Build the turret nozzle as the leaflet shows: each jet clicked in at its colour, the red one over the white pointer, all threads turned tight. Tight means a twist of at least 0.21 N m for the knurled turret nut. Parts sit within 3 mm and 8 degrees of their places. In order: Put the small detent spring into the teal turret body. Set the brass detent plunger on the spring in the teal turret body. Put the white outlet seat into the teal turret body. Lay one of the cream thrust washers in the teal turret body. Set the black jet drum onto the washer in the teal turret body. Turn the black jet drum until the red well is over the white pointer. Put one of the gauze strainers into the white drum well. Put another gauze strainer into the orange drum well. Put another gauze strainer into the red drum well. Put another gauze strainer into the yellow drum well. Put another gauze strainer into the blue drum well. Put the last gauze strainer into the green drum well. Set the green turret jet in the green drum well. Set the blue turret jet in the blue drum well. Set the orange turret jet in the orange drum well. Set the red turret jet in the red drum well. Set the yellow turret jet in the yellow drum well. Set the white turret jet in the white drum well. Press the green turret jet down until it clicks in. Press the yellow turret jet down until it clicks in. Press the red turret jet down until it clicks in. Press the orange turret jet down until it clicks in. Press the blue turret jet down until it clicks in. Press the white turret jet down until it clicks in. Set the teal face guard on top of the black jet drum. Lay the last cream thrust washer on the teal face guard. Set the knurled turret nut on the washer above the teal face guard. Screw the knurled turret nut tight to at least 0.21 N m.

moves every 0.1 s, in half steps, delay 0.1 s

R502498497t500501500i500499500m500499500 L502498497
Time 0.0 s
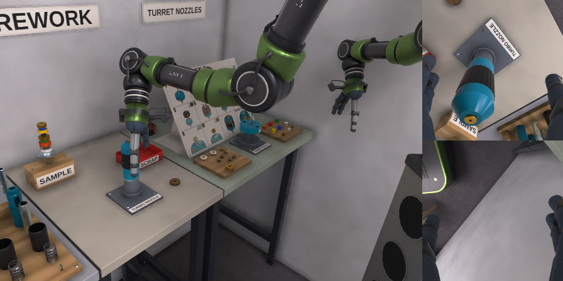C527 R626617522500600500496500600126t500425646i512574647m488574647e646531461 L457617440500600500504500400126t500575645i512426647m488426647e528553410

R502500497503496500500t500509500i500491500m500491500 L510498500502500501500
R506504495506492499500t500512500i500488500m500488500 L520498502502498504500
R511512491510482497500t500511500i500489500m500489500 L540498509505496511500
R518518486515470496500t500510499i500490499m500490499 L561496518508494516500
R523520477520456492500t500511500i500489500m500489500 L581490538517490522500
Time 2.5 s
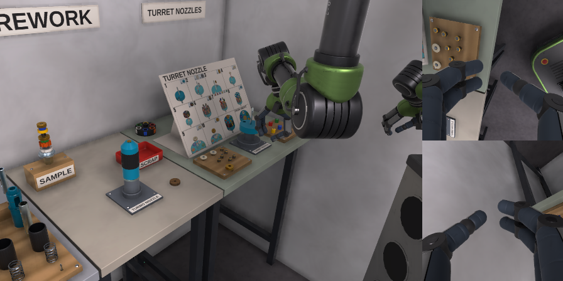C527 R651609488498587549400500496014t500484645i512515647m488515647e671556382 L555613472487597519579522443015t500515642i512483644m488483644e553558386

L614486422478482479500t500509503
L603482431477482481500i500497501m500497501
L586480441480484483500
L564480457485486487500
L545484471490490490500
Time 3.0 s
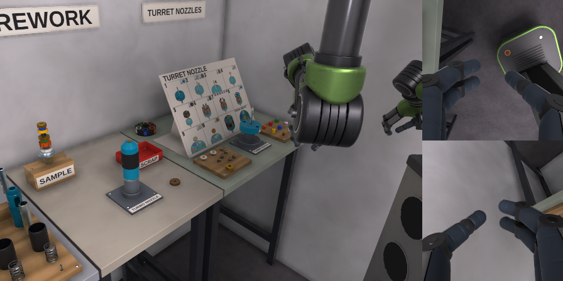C527 R651609488498587549400500496015t500483646i512516647m488515647e671556382 L575610459497600504587505451030t500524645i512477647m488477647e551557380

L527490482
L513496492497498498500
hold
hold
hold
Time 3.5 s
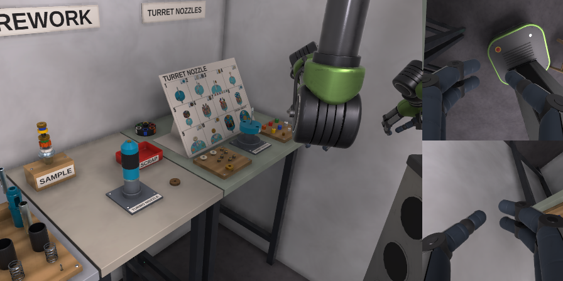C527 R651609488498587549400500496015t500483646i512516647m488515647e670556382 L580609456500600500589500454030t500524645i512477647m488477647e550557379

hold
hold
R500500497
hold
R501498496
R500498497
R500498497
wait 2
B501502504
B505508515
B510516530
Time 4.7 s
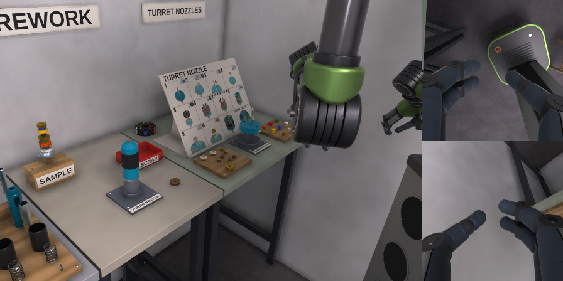C527 R650609488498587549400500495015t500483646i512516647m488515647e669556383 L579609456500600500589500454030t500524645i512477647m488477647e549557379

B514524544
B517531555
B519536563
B521539569
B521540571
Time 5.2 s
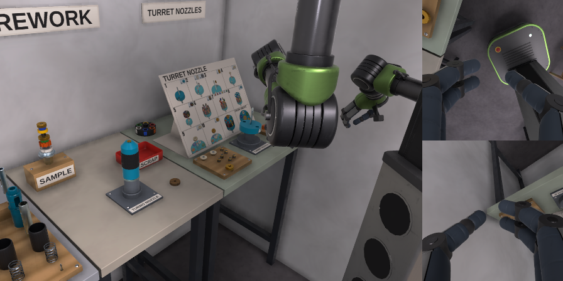C527 R610609502488587548403500476015t500483646i512516647m488515647e648556404 L547609456500600500596500473030t500524645i512477647m488477647e532557374

B521539570
B519536566
B517532559
B514526548
B511519535
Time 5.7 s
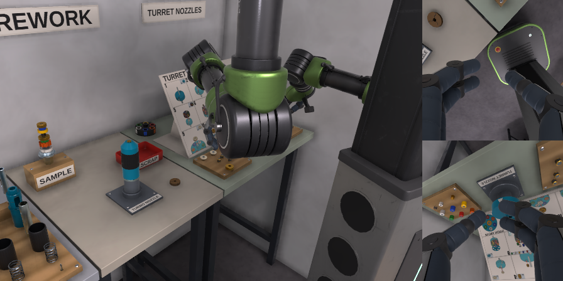C527 R558609507477587543412500453015t500483646i512516647m488515647e621556420 L508609447500600500600500497030t500524645i512477647m488477647e515557364

B507511521
hold
hold
hold
hold
